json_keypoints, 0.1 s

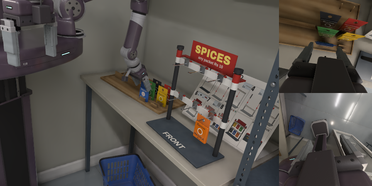R 298 -186 418, 1 1 -100, 0 -100 -1, 94. L 249 531 98, 18 48 -86, 94 -35 0, 80. Base. Camera 767 -573 601, -40 82 -41, 88 47 10
{"right": {"points": [297.3, -186.5, 538.5, 297.9, -128.7, 418.8, 297.9, -242.7, 418.1]}, "left": {"points": [227.1, 472.8, 201.2, 295.6, 513.1, 98.4, 202.2, 548.2, 98.2]}, "base": [0.0, 0.0, 0.000]}

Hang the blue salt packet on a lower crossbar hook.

{"right": {"points": [297.5, -186.1, 538.4, 298.3, -128.4, 418.8, 298.2, -242.4, 418.1]}, "left": {"points": [230.9, 484.3, 182.1, 299.4, 524.6, 79.3, 206.0, 559.6, 79.1]}, "base": [-0.1, 0.0, 0.000]}
